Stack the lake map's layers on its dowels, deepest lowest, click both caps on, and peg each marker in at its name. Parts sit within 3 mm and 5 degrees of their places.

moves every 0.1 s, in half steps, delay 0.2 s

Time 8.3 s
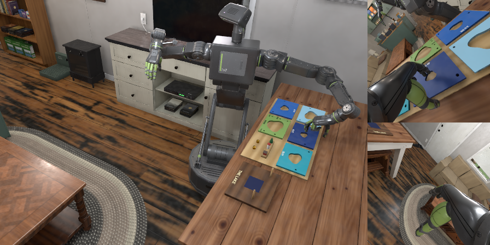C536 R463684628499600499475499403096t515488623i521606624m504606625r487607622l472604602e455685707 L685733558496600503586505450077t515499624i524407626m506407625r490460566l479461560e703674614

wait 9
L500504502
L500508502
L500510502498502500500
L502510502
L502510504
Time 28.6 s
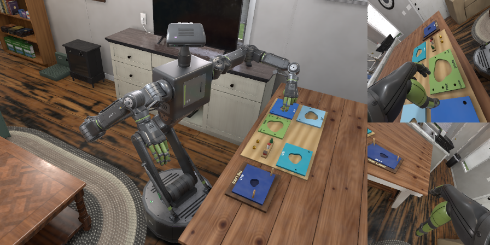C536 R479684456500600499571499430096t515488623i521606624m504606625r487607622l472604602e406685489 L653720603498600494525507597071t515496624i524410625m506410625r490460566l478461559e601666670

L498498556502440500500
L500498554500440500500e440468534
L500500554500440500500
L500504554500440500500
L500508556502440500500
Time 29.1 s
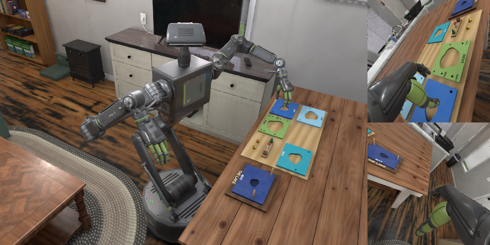C536 R478683456500600499571499430096t515488623i521606624m504606625r487607622l472604602e406685489 L653720620502600494464506593071t515496624i524410625m506410625r490460566l478461559e584655682

L500514552502442500500
L501520546500446500500
L500534538500456500500
L501544530500466500500
L502544518500478500500
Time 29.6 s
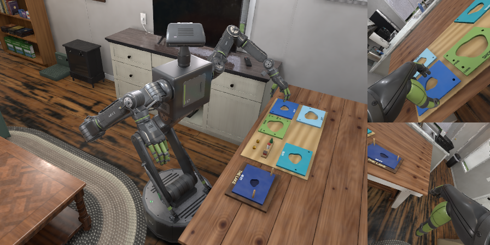C536 R478683456500600499571499430096t515488623i521606624m504606625r487607622l472604602e406685489 L653724633503600496424505565071t515496624i524410625m506410625r490460566l478461559e575642683

L503536506
L502524500
L500512500
L500506500
L500504500
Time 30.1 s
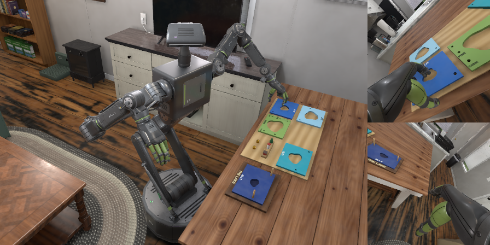C536 R479684456500600499571499430096t515488623i521606624m504606625r487607622l472604602e406685489 L653734638504600497414505550071t515496624i524410625m506410625r490460566l478461559e580637678

hold
hold
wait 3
L503508494
L505516492500500498500
L505524492
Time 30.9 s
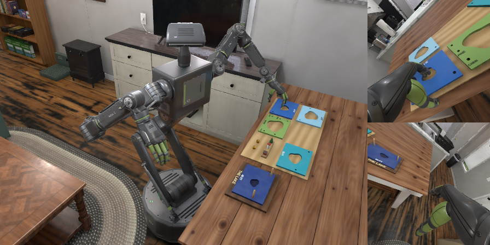C536 R478683456500600499571499430096t515488623i521606624m504606625r487607622l472604602e406685489 L653735638504600497414505551071t515496624i524410625m506410625r490460566l478461559e581638678

L502524496
L502520498
L502512500
L500506498
hold
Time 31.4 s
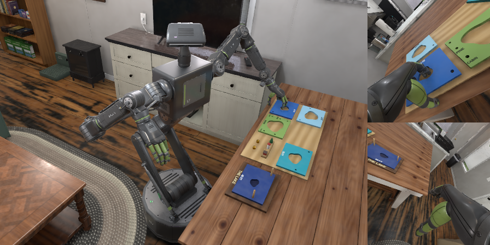C536 R479684456500600499571499430096t515488623i521606624m504606625r487607622l472604602e406685489 L653741637504600497414506551071t515496624i524410625m506410625r490460566l478461559e586638675

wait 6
L502502498
hold
Lm500499501
hold
L498500500t500495500i500505500m500505501
L494502501m500505500
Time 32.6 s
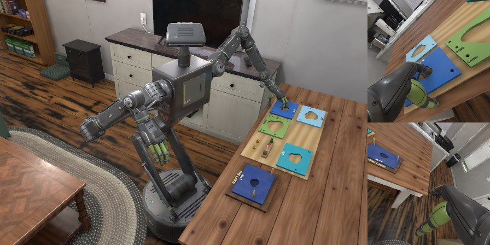C536 R478684456500600499571499430096t515488623i521606624m504606625r487607622l472604602e406685489 L654742637505600497414506550071t515496624i524410625m506411625r490460566l478461559e587639675

L491504505i500505500m500505500
L489504507t499496500i500501500m500505500
L489502507t499496500m500505500
L489502507500500500500t500496500
L491502505t500497500m500505500
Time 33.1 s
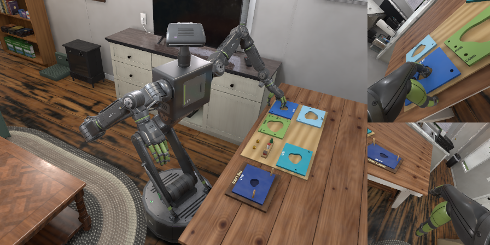C536 R478684456500600499571499430096t515488623i521606624m504606625r487607622l472604602e406685489 L652742637505600496414507551062t515491624i524414625m506413625r490460566l478461559e586639676

L496502502t500497500i500502500m500502500
Lt501485498i499509500m500508499r500500498l501499499
Lt502469493i499517498m500516496r500500497l501499497
Lt503464489i499520497m499520495
Lt499510501i500501500m500500501r500500502l500500501
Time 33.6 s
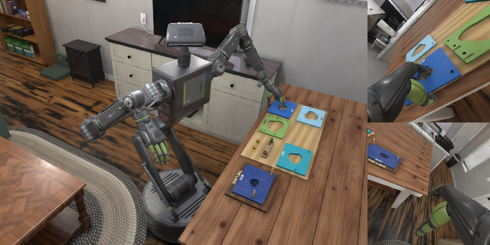C536 R478684456500600499571499430096t515488623i521606624m504606625r487607622l472604602e406685489 L651742638506600496414507550046t515480624i523418625m506419625r490459565l479461559e584638677

Lt500500501i500503500m500502500r500500502
Lt500492499i500506500m500505500r500500499l500500499
Lt501482496i500507499m500506499
Lm500506499r500500497
L500496500t501484496i500509499m499508498r500500497l501499498
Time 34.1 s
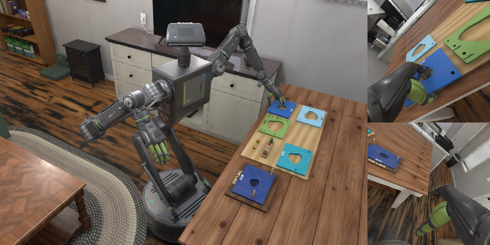C536 R478684456500600499571499430096t515488623i521606624m504606625r487607622l472604602e406685489 L651742638506600496414507550043t515479624i523420625m507421625r490460564l479461557e584638677

L500486500m499509499l501499498
L502466500r500500497l501499498
L502442498r500500497l500500498
L500428498498500500500e452488519
L500428498t502484497r500499497l500500498e454488517
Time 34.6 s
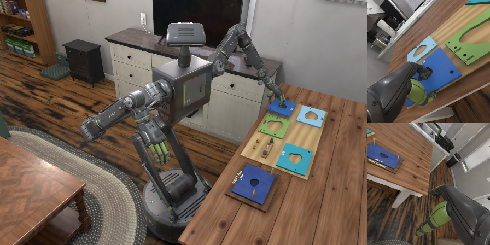C536 R479683456500600499571499430096t515488623i521606624m504606625r487607622l472604602e406685489 L651737639505600496414506550042t515478624i524420625m506421625r490460560l479459554e582637678

L500442498e465488510
L502460498e477494506
L502478498i499509499m500508498r499499499l500499499
L502488496
hold
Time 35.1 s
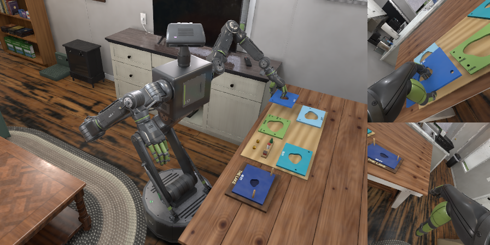C536 R478684456500600499571499430096t515488623i521606624m504606625r487607622l472604602e406685489 L651723639505600496414507551042t516478624i524421625m506421625r490459557l479459552e572634681

hold
hold
B500501498
B499503492
B498507482
B497511472
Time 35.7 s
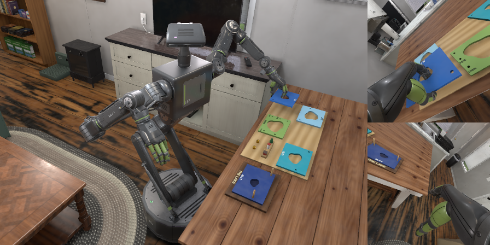C536 R478684456500600499571499429096t515488623i521606624m504606625r487607622l472604602e406685490 L651722638505600496414507551042t516478624i523421625m507421625r490458556l478458551e571634681

B496515463
B495518455
B494521448
B493523441
B493526434
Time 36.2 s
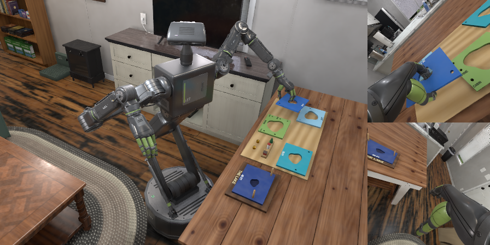C536 R467684465500600499562499422096t515488623i521606624m504606625r487607622l472604602e399685506 L660722626505600495420507560042t516478624i523421625m507421625r490458556l478458551e585634678

L502498500 B493528430
B493531424
B492532421
B492532420
B492532420
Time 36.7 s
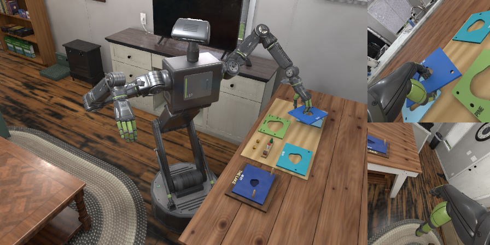C536 R445684492500600499538499408096t515488623i521606624m504606625r487607622l472604602e392685546 L675722593503600494440507580042t516478624i523421625m507421625r490458556l478458551e615634666

B493532418
B493532420
B492531423
B492529426
B493527431
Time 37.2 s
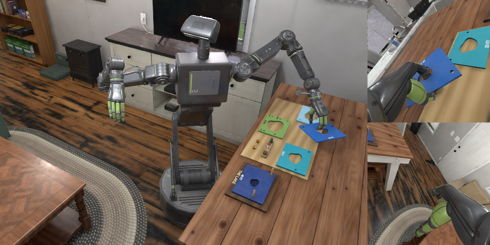C536 R431684527500600499509499400096t515488623i521606624m504606625r487607622l472604602e396685594 L681722554501600493467507594042t516478624i523421625m507421625r490458556l478458551e645634641

B494525437
B494523443
B495520450
B495517457
B496513466
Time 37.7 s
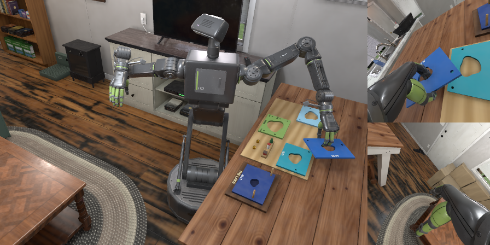C536 R428683556499600499484499401096t515488623i521606624m504606625r487607622l472604602e411685632 L677722523499600493491507599042t516478624i523421625m507421625r490458556l478458551e663634615

B497510475
B498506485
B499502494
hold
hold
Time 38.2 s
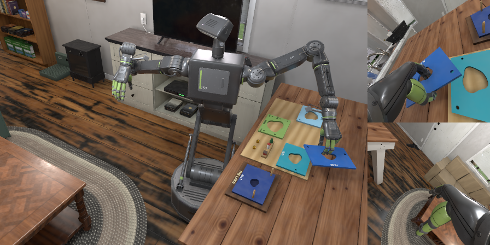C536 R429683569499600499475499403096t515488623i521606624m504606625r487607622l472604602e421685648 L673722511499600493501507600042t516478624i523421625m507421625r490458556l478458551e670634602

hold
hold
hold
L491498493500506500500
L481498486500514500500
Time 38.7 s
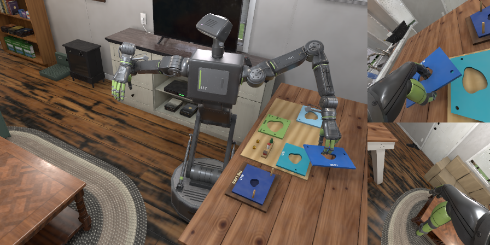C536 R428683569499600499475499403096t515488623i521606624m504606625r487607622l472604602e421685648 L673722511499600493501507600042t516478624i523421625m507421625r490458556l478458551e670634602

L468498478500522500500
L457500471500530498500
L444498462498540498500
L433498452498550498500
L423498447498558498500
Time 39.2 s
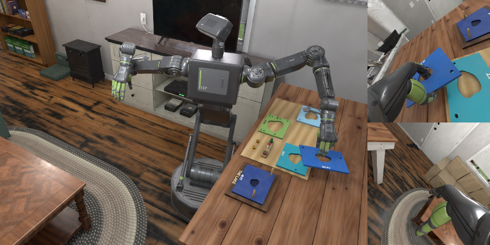C536 R428683569499600499475499403096t515488623i521606624m504606625r487607622l472604602e421685648 L665722506499600494520506598042t516478624i523421625m507421625r490458556l478458551e672640601

L416500443498562500500
L412498440498564500500
L414498440498562498500
L414498442498562500500t500483496i500508500m499509497r500499499
L414498442498564500500
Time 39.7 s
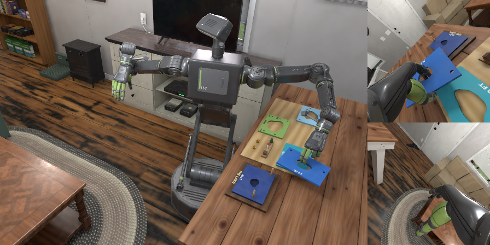C536 R428683569499600499475499403096t515488623i521606624m504606625r487607622l472604602e421685648 L644721492496600494569507572042t516478624i523421625m507421625r490458556l478458551e677657585

L414498442496564500500
L414498444496562500500
L416498444498562500500
L416498444498562500500
L416498444496562500500
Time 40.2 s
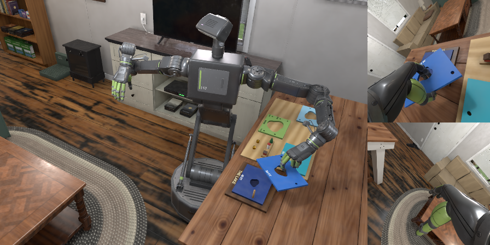C536 R428684568499600499475499403096t515488623i521606624m504606625r487607622l472604602e421685648 L620721477493600494598508521042t515478624i523421626m506421625r490457556l478458551e670673556

L418496445496560502500
L427496452498554502500
L440496461498546500500
L457496473498534500500
L470496481498524500500
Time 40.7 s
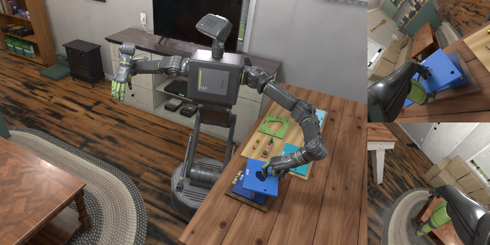C536 R428684568499600500475499403096t515488623i521606624m504606625r487607622l472604602e421685648 L601721464490599497595509471042t515478624i523421626m506421625r490457556l478458551e644680527

L483498490498514500500
L490498495500508500500
L498498498
L498496500500502500500
hold
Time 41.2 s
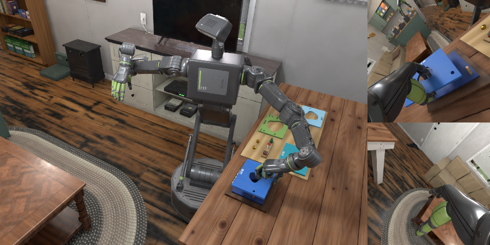C536 R428684568499600499475499403096t515488623i521606624m504606625r487607622l472604602e421685648 L592721459489599499587509451042t515478624i523421626m506421625r490457556l478458551e627677517

hold
Lt502483496
L502498500
hold
hold
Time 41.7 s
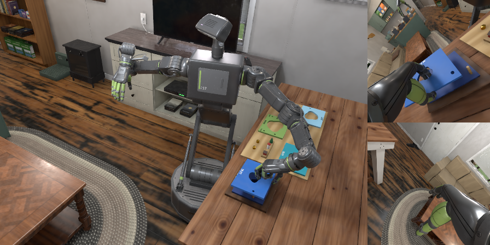C536 R428684568499600499475499403096t515488623i521606624m504606625r487607622l472604602e421685648 L592721458490599499587508451042t515478624i523421626m506421625r490457556l478458551e625677517

hold
hold
hold
L504496504
L503494506
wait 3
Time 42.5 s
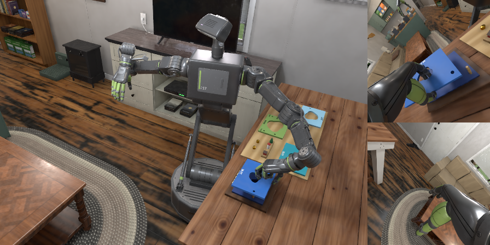C536 R428684568499600500475499403096t515488623i521606624m504606625r487607622l472604602e421685648 L593721459490599499587508451042t516478624i523421626m506421625r490457556l478458551e626677517

L505500509502500500500
L508504519504500500500
L513506528506500501500
L514508534506500501500e538508518
L514510534506500499500
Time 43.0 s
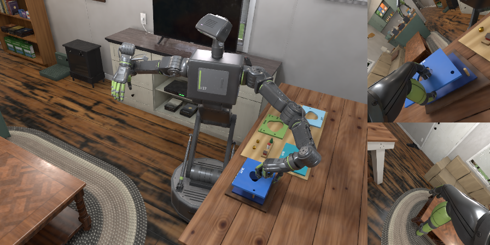C536 R428684568499600500475499403096t515488623i521606624m504606625r487607622l472604602e421685648 L594722461490599501587509451042t516478624i523421626m506421625r490457556l478458551e628678518

L513510528
L508508517504500500500
L503506508
L502504504
L502504502
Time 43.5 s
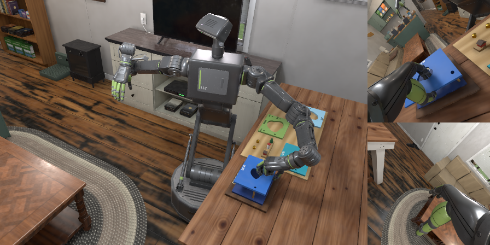C536 R428684568499600499475499403096t515488623i521606624m504606625r487607622l472604602e421685649 L597725468491599505587510451042t516478624i523421626m506421625r490457556l478458551e636680522

L502502502
L500502502
L502504502
L502506502
L502508502
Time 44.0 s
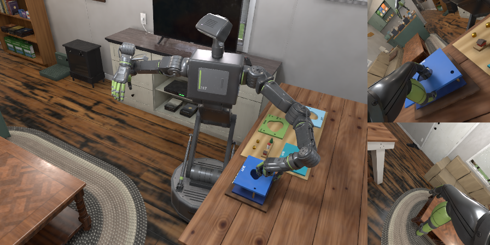C536 R428684568499600500475499403096t515488623i521606624m504606625r487607622l472604602e421685648 L596726468491599505587511451042t516478624i523421626m506422625r490457556l478458551e636681522

L502510502
hold
Lt501484496i499509499m500508498
hold
hold
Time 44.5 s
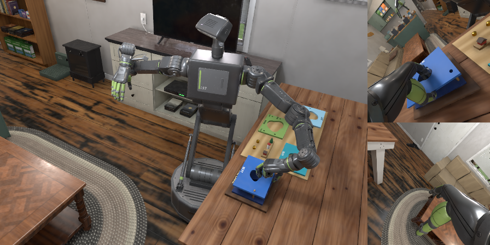C536 R428684568499600500475499403096t515488623i521606624m504606625r487607622l472604602e421685648 L596727467491599505587511451042t516478624i523420626m506422625r490457556l478458551e636682522

L504500502
L504500500500502500500
L504500500500504500500
L506500499
hold
hold
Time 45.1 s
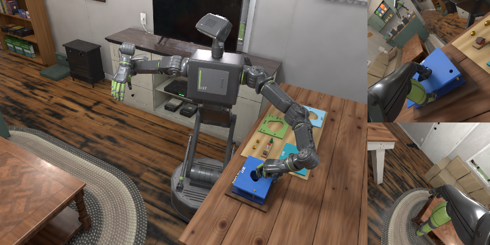C536 R428684568499600499475499403096t515488623i521606624m504606625r487607622l472604602e421685649 L597728467491599505586510450042t516478624i523421626m506422625r490457556l478458551e635682522

L500498502
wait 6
Lt500483496
hold
hold
L500506502498500502500
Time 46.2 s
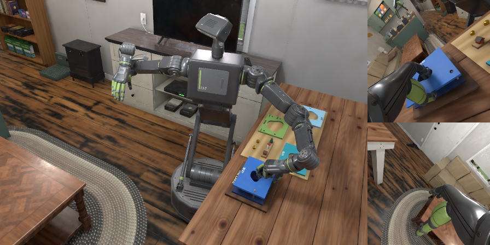C536 R428684568499600500475499403096t515488623i521606624m504606625r487607622l472604602e421685648 L597728467491599505586510450042t515478624i523421626m506421625r490457556l478458551e635682521

L500516504496500502500
L502524504496500502500
L502526504496500504500
L500526504494500503500
L500522504494500501500
L502516502
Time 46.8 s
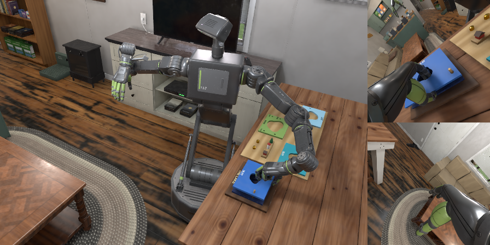C536 R428684568499600499475499403096t515488623i521606624m504606625r487607622l472604602e421685648 L597733467490599502586510450042t515478624i523421626m506422625r490457556l478458551e636684523

L502508502
L500502502
hold
hold
Lt500488497i500506499m500506499
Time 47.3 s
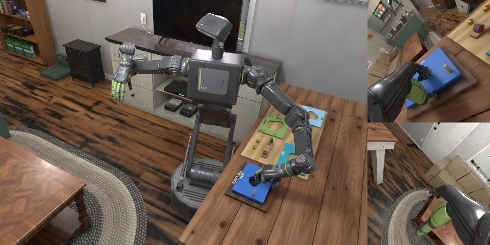C536 R428684568499600499475499403096t515488623i521606624m504606625r487607622l472604602e421685648 L597737468489599499586509450042t515478624i523421626m506422625r490457556l478458551e637686524

L500498502t500496499i500502500m500502500
L500498502498500500500t500501500i500499500m500499500
L502494502t500503500i500496500m500497500
L502486502t500504500i500494500m500495500
L502474502t500513500i500491500m500491500r500500503l500500503
L504454502i501496500m500495500r500501503l500501503
L511438509t500508500r500502507l501502506
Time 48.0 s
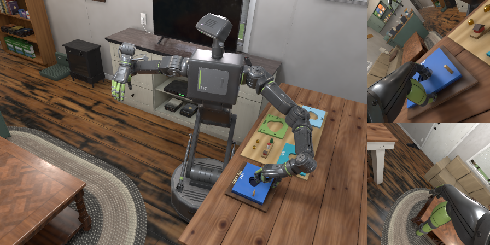C536 R428684568499600500475499403096t515488623i521606624m504606625r487607622l472604602e421685648 L597736468489599499586509450048t515481624i523417626m506419625r490457556l478458551e638686524

L537436528502500500500r500501503e544470523
L567446548r500500502l500500503
L592468564502500498500i500501500r500500502l500500502
L603486574
L608496576502500498500r500500502l501501502
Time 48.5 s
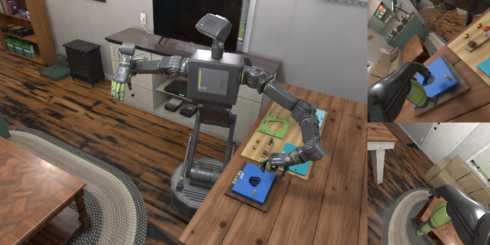C536 R428684568500600500475499403096t515488623i521606624m504606625r487607622l472604602e421685648 L602724471490599499586509450064t515492624i524413626m506413625r490459562l479460557e647680529

L610498576504502498500r500500502
L607500574504502496500r500500502
L607500574
L605506574502500498500r500501501
L601516571502500496500
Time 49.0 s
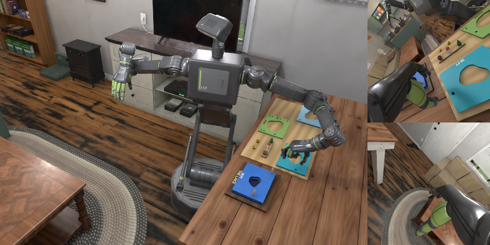C536 R428684569499600499475499403096t515488623i521606624m504606625r487607622l472604602e421685648 L633721493492600501586507449064t515492624i524414626m506413625r490459565l479461559e666676549

L584532559
L562546543
L536550524502500498500
L515546510
L502530500
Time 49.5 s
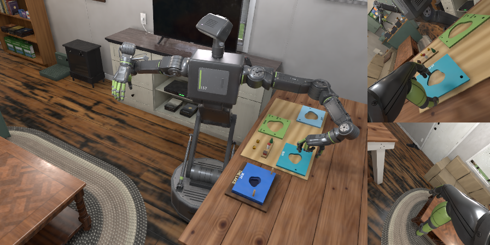C536 R428683569499600499475499403096t515488623i521606624m504606625r487607622l472604602e421685648 L657728509493600502586507449064t515492624i524414626m506413625r490460566l479461559e673669565

L500516498
L498508500
L498504500
hold
hold
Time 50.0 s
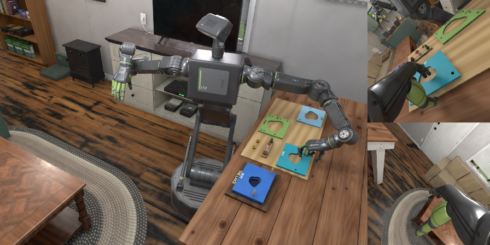C536 R428684569499600499475499403096t515488623i521606624m504606625r487607622l472604602e421685648 L660736510494600503586507449064t515492624i524414626m506413625r490460566l479461559e673671564

hold
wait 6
L498508498
L498516498500502498500
L498520498
L500518500
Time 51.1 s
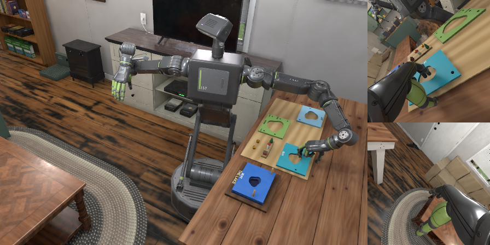C536 R428684569499600499475499403096t515488623i521606624m504606625r487607622l472604602e421685648 L659737510494600503586506449064t515492624i524414626m506413625r490460566l479461559e673671563

L500514500
L500510500
hold
hold
Lm500500501
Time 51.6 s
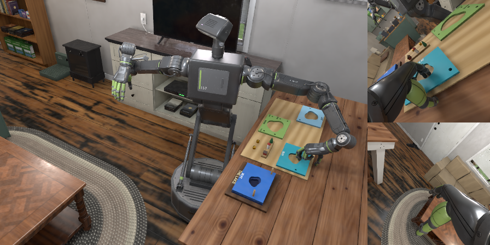C536 R428684569499600499475499403096t515488623i521606624m504606625r487607622l472604602e421685648 L659741510495600503586506449064t515492624i524414626m506414625r490460566l479461559e672673562

hold
Lt500494501i500505500m500505501
L502502500500500500500t500494500i500510499m500505500
L506502499502498500500t500494500i500504500m500505500
L511502495502498500500t500496500i500499500m500505500
L513502493502500502500t500496500m500505500
L511502493m500505500
L509502495t500501500i500501500m500501500
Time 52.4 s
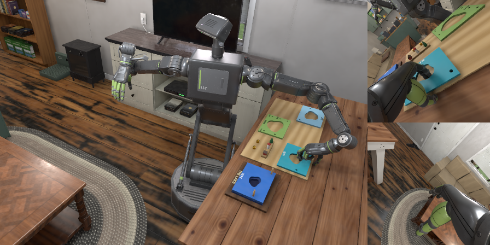C536 R428684569499600499475499403096t515488623i521606624m504606625r487607622l472604602e421685648 L660741510493600504586508449053t515486624i524419625m506417625r490460566l479461559e672673561

L506502497500500500500t500491499i500506500m500506499r500500499l500500499
Lt502477495i499513499m500513497r500500497l500500498
Lt503463488i498520497m499519495l501500497
Lt499508501i500503500m500500501r500500501l500500501
Lt499512502m500500501
